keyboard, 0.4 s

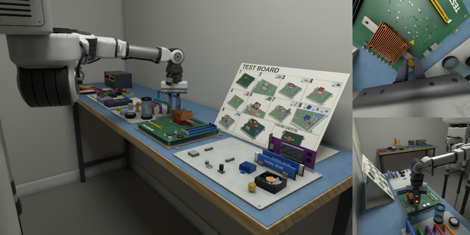R -7 291 1085, 0 100 0, -100 0 -1, 16. Base. Camera 353, 0 29 96, 100 -1 0

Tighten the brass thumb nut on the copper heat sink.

> d1 e47 x16
